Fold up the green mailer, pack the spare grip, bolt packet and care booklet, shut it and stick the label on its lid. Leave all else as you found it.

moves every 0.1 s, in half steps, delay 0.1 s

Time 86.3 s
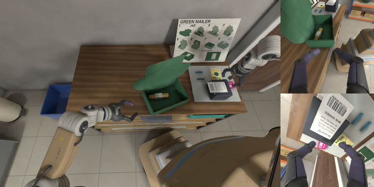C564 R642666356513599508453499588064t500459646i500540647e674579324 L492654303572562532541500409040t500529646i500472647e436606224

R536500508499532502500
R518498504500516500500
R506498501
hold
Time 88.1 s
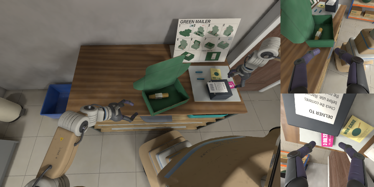C564 R656679361514599503474501597064t500459646i500540647e679587323 L492654303572562532541500409040t500529646i500472647e436606224

R513548501e498532505
R507540499500500500500e499534506
R503522499
R501508498
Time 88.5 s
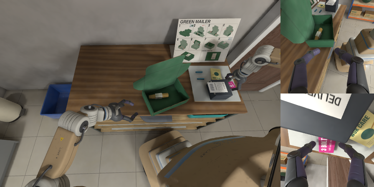C564 R659690362514599504472500596064t500459646i500540647e679594324 L492654303572562532541500409040t500529646i500472647e436606224

hold
hold
Rt500506500i500494500
Rt500512500i500488500
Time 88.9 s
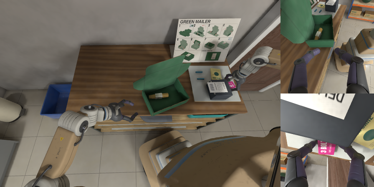C564 R659692362514599504472500596063t500460646i500540647e679595324 L492654303572562532541500409040t500529646i500472647e436605224

Rt500512500i500488500
Ri500492500
Rt500503499i500495499
Rt500506498i500489497
Rt500509497i500485496
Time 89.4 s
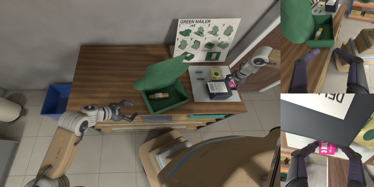C564 R659692362514599504472500596046t500469647i500532647e679595324 L492654303572562532541500409040t500529646i500472647e436605224

hold
R502494496t500511497i500485496
R503482497
R508464497
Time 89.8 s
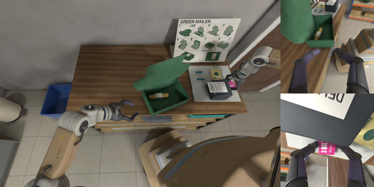C564 R659692362514599504472500596044t500469646i500531646e679594324 L492654303572562532541500409040t500529646i500472647e436605224

R512438499504500500500
R512416497509500500500
R509400495511498500500
R497400492511494500500e518458475
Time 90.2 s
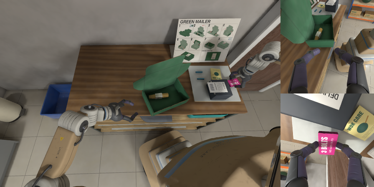C564 R661680362513599507472497596044t500470646i500530646e684591320 L492654303572562532541500409040t500529646i500472647e436605224

R460430482507482499500e493456497
R422464473502468496500
R400486468497460497500
R394494467496458498500e439462538
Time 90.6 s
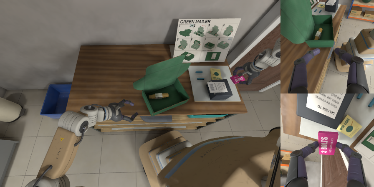C564 R654666359512598514460492591044t500470646i500530646e684584318 L492654303572562532541500409040t500529646i500472647e436606224

R395498466498460499500e433460537
R395496466498458499500e426468537
R392498467498458499500e422476537
R392498467496458500500e414480534
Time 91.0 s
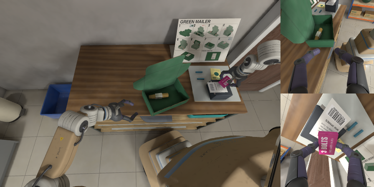C564 R632665353510598517435494576044t500470646i500530646e671577325 L492654303572562532541500409040t500529646i500472647e436606224

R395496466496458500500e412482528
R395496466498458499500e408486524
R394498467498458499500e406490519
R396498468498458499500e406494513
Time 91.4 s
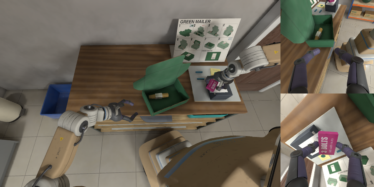C564 R609665346506598517415496552044t500470646i500530646e652572332 L492654303572562532541500409040t500529646i500472647e436606224

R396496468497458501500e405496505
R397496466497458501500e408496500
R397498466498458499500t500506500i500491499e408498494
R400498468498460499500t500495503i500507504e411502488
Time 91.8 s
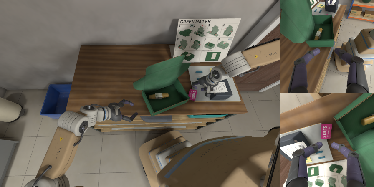C564 R587665340502599517403498524021t500479643i500517643e632571333 L492654303572562532541500409040t500529646i500472647e436606224

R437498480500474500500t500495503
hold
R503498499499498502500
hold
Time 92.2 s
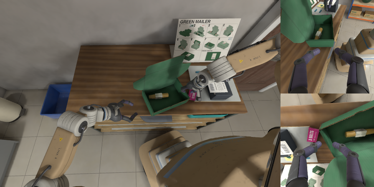C564 R573665335500599517400499505030t500476646i500523647e620571331 L492654303572562532541500409040t500529646i500472647e436606224

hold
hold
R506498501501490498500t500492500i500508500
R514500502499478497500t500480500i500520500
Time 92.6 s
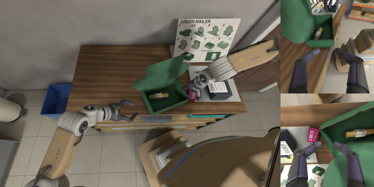C564 R573665335500599516400499505032t500476646i500524647e620571331 L492654303572562532541500409040t500529646i500472647e436606224

R522500505498466495500t500473500i500527500
R525500507496458494500
R526500510497454492500
R526502510497452492500
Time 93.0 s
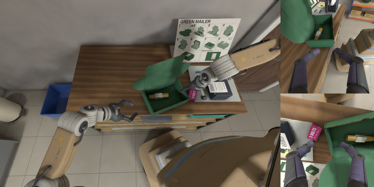C564 R576666337499599514401502483081t500450646i500548647e624571332 L492654303572562532541500409040t500529646i500472647e436606224

R527502508499450493500
R527502508499450493500
R527500508497452492500e518492499
R527500508497454492500e514492498
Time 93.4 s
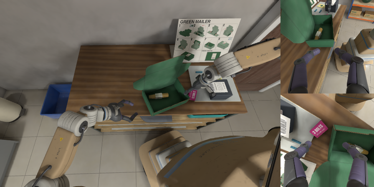C564 R581666339500599513414506450088t500447646i500552647e628570332 L492654303572562532541500409040t500529646i500472647e436606224

R525500509496452494500e513496499
R525502507497450492500
R526502510497452492500
R525502507499454493500
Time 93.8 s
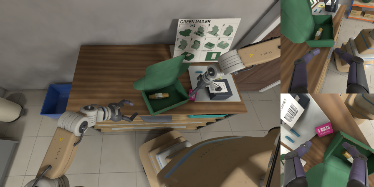C564 R586667341501599510436509423088t500447646i500552647e632569332 L492654303572562532541500409040t500529646i500472647e436606224

R524510506498458495500
R520520505498462495500
R514532504500476496500
R508540501501490498500
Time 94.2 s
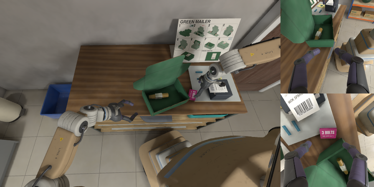C564 R591670342503600509463510407088t500447646i500552647e634570333 L492654303572562532541500409040t500529646i500472647e436606224

R503544499500498500500e495544515
R503546497
R503546497
R503542499
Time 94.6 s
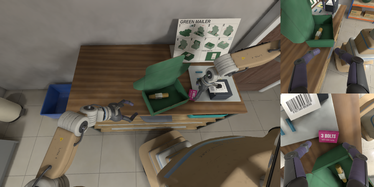C564 R591679343503600509468510406088t500447646i500552647e633578335 L492654303572562532541500409040t500529646i500472647e436606224

R501540498e496538509
R501538498e502544510
R503536499e501540507
R503532499e496532505
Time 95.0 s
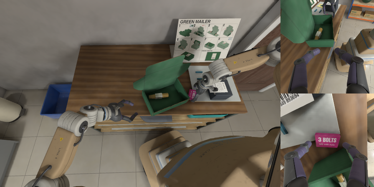C564 R591688343503600509468510406088t500447646i500552647e632586337 L492654303572562532541500409040t500529646i500472647e436606224

R502516496
R501502498
hold
R503498499
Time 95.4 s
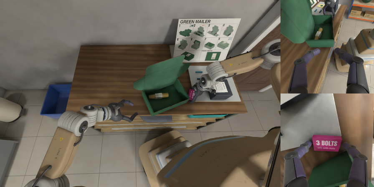C564 R591693343503600509468510406088t500447646i500552647e632590338 L492654303572562532541500409040t500529646i500472647e436606224

hold
hold
R503498499
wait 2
R503498499t500514500i500489500
hold
Ri500489500
Rt500496500i500498500
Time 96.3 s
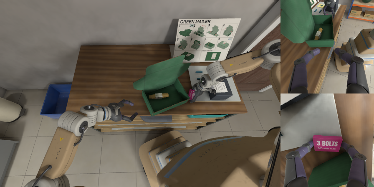C564 R592693343503600509468510406072t500457646i500546647e632590338 L492654303572562532541500409040t500529646i500472647e436606224

Rt500500499i500492500
Rt500505499i500486499
Rt500508499i500488499
Rt500513499i500485498
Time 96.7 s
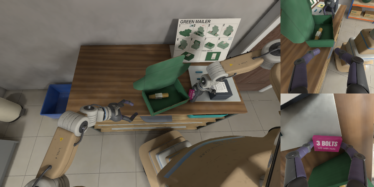C564 R592693343503600509468510406070t500455646i500542647e632590338 L492654303572562532541500409040t500529646i500472647e436606224

R503490497t500513499
R505476498t500513499i500485498
R505454498
R505428498i500484498
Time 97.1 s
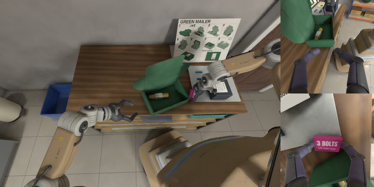C564 R592690343503600509468510406069t500457646i500542647e633588338 L492654303572562532541500409040t500529646i500472647e436606224

R503408499500502500500
R495398496499506502500
R473414488502518505500e492444483
R444448479504538511500
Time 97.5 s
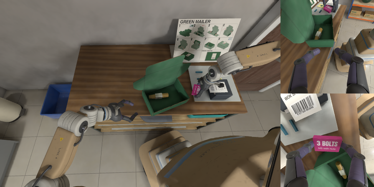C564 R591671342502600510465510407069t500457646i500542647e637578335 L492654303572562532541500409040t500529646i500472647e436606224

R418476472505552513500
R411490468504556515500
R412494467505556518500
R416494468505556518500
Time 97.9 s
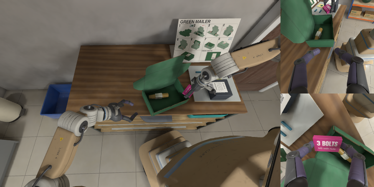C564 R574667337497599513433508426069t500457646i500542647e626574333 L492654303572562532541500409040t500529646i500472647e436606224

R416498468505556518500
R417504469506552516500e419510476
R437518474505542513500e432506476
R469534486e456512485
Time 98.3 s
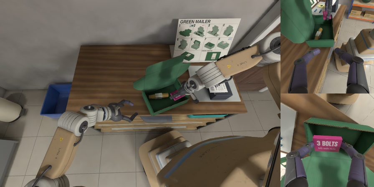C564 R556668330493598520410502457069t500457646i500542647e610576330 L492654303572562532541500409040t500529646i500472647e436606224

R495534498501506503500e484514497
Re495514502
R504502500
R503498497
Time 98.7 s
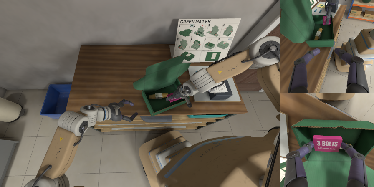C564 R554673330492597521407501462069t500457646i500542647e604578328 L492654303572562532541500409040t500529646i500472647e436606224

hold
R503506499
R503524499
R503548499
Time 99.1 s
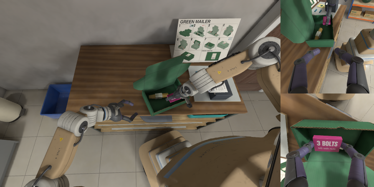C564 R554674330492597521407500462069t500457646i500542647e604579328 L492654303572562532541500409040t500529646i500472647e436606224

R503574499
R502578501e482552501
R502566505e488548501
R497542512e495536502
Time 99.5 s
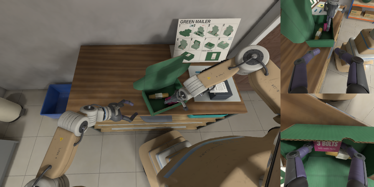C564 R554689330492598521408501462069t500457646i500542647e601588329 L492654303572562532541500409040t500529646i500472647e436606224

R494522519e497520501
R492508523e495506498
R495498522
R497496512
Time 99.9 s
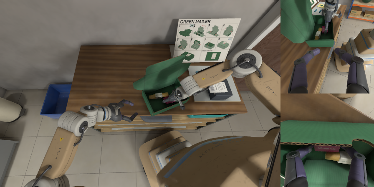C564 R552694334492598521407501462069t500457646i500542647e600593329 L492654303572562532541500409040t500529646i500472647e436606224

R503498499501500503500
R508500486
R513498477
R512498479
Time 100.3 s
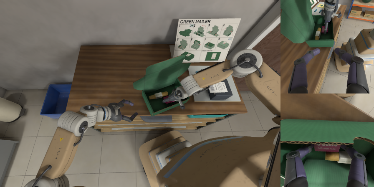C564 R552694334491597521408500462069t500457646i500542647e601593329 L492654303572562532541500409040t500529646i500472647e436606224

R506498487
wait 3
Rt500506500i500492500
Rt500499500i500500501
Rt500498500i500502500
Rt500496500i500504500
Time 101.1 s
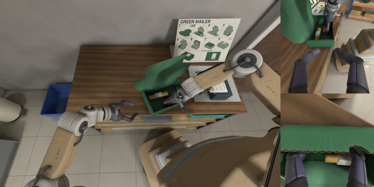C564 R553694332491597521408500462070t500456646i500543647e601593329 L492654303572562532541500409040t500529646i500472647e436606224

R503498499t500494500i500507500
Ri500507499
Ri500507499
Rt500499500i500503499
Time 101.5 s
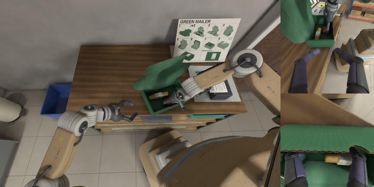C564 R553694332491597521408500462082t500450646i500549647e601593329 L492654303572562532541500409040t500529646i500472647e436606224

Ri500499500
hold
R503494499
R503490499
R503476499
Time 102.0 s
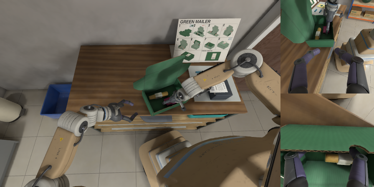C564 R553694332491597521408500462084t500449646i500550647e601593329 L492654303572562532541500409040t500529646i500472647e436606224

R503454499
R503426499
R504404500
R517400506498510499500
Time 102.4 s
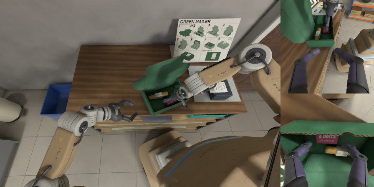C564 R553683332491597521408500462084t500449646i500550647e603587329 L492654303572562532541500409040t500529646i500472647e436606224

R540414514498528499500e535444500
R559436525497544501500e546456505
R574464531497552503500e552474511
R581480534497558503500e553476509
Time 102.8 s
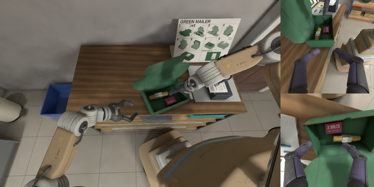C564 R562667336495598521401498483084t500449646i500550647e611575330 L492654303572562532541500409040t500529646i500472647e436606224

R584486534497560501500e553484509
R585486534496562500500e558490509
R584486534495560502500e560494508
R578486535497558503500e553482500
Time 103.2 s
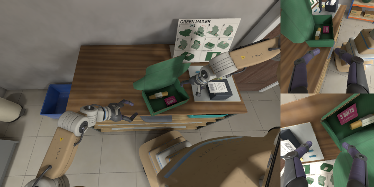C564 R579664343502598519404497527084t500449646i500550647e623571332 L492654303572562532541500409040t500529646i500472647e436606224

R575486538497558501500e547486499
R566484543497560501500e539496500
R557486550497560503500
R552492561497558503500
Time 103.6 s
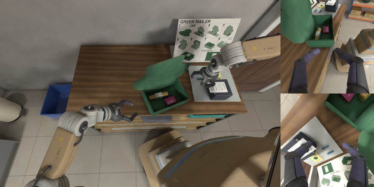C564 R594662352508599514424497565084t500449646i500550647e635569332 L492654303572562532541500409040t500529646i500472647e436606224

R553500568497558501500
R559508573497560501500
R562514576499560502500
R563516579499558502500
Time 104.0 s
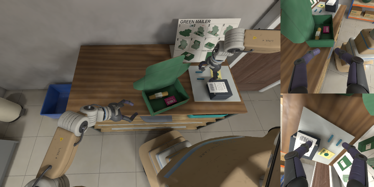C564 R605662367511599507459498591084t500449646i500550647e639573334 L492654303572562532541500409040t500529646i500472647e436606224

R563516579499558502500
R560514576497556501500
R554514566497550501500e436548511
R539508549502536501500e440546506
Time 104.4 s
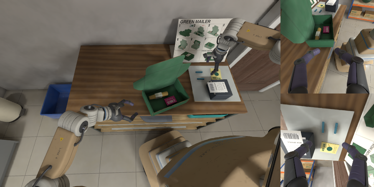C564 R617666383511599499499501600084t500449646i500550647e635581336 L492654303572562532541500409040t500529646i500472647e436606224

R522502530504520502500e456534500
R510500511502510501500e473520501
hold
hold
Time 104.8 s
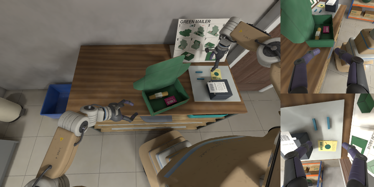C564 R622667389510599498514501599084t500449646i500550647e627587337 L492654303572562532541500409040t500529646i500472647e436606224

hold
hold
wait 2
R501498492
hold
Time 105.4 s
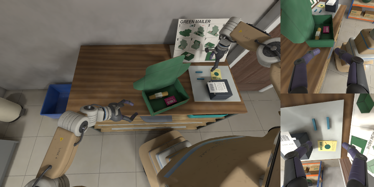C564 R621667389510599498513500599084t500449646i500550647e627587337 L492654303572562532541500409040t500529646i500472647e436606224

R501498492
hold
hold
R510510493t500506500i500495500
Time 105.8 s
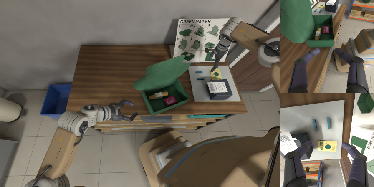C564 R621667389510599498513500599084t500449646i500550647e627586337 L492654303572562532541500409040t500529646i500472647e436606224

R516524494500498500500t500510500
R520532494t500504500i500495500
R522534495i500495500
R523534493t500499500i500495500
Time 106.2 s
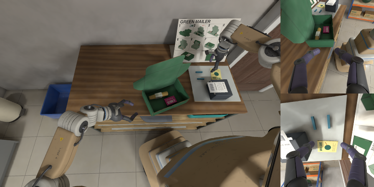C564 R624673388511599498512501599073t500456646i500545647e630588337 L492654303572562532541500409040t500529646i500472647e436606224

R520534494502498501500i500496500
R519536493i500496500
R518536495500498500500t500505499i500490499
R515542496t500501500i500498500
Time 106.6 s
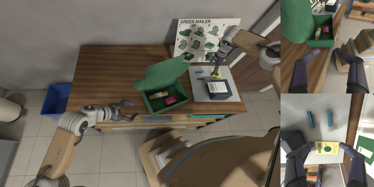C564 R628680388510599499512500599068t500455646i500540647e634592338 L492654303572562532541500409040t500529646i500472647e436606224

R512548497t500506500i500494500
R509548495t500501500i500504500
R507540494t500501500i500504500e487540499
R504524495e486532498
